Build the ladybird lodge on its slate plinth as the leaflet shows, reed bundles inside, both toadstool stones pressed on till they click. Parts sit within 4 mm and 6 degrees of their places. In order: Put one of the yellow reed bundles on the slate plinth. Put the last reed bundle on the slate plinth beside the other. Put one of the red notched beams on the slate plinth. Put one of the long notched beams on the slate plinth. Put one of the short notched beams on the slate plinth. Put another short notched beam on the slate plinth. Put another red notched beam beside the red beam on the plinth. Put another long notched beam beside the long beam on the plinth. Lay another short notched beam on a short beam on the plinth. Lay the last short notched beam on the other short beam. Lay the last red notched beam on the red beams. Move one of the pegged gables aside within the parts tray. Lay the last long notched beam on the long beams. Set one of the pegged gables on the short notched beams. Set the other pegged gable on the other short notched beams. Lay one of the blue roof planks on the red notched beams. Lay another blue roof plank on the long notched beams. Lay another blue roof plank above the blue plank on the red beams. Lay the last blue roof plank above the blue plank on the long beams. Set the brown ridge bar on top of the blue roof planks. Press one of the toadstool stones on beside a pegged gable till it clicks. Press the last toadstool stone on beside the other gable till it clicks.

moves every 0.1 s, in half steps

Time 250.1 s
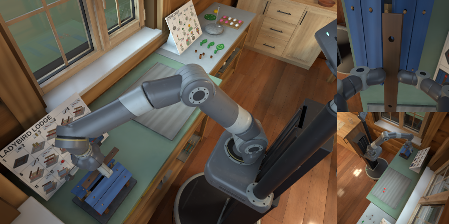C549 R439708351507599511415500553017t500477658i530608670m500517660r470602674e525606371

R493512447
R496514472
R497508490
R500502497
hold
hold
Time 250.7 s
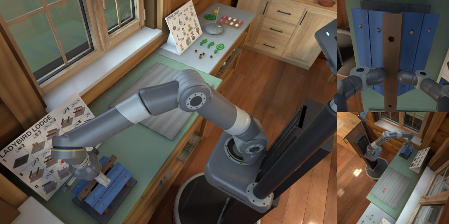C549 R438710345507599510415501552017t500477658i530608670m500517660r470602674e522609367

R499500502495502496500
R498500503492502491500
R496500505486502482500
R496502505482504477500
R496508505484504481500
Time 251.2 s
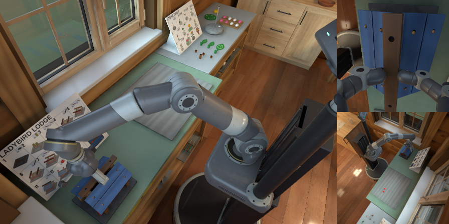C549 R438710345519598501417516553017t500477658i530608670m500517660r470602674e517615370

R499512504490502487500
R502514501
R500518500
R500518500
R499518502
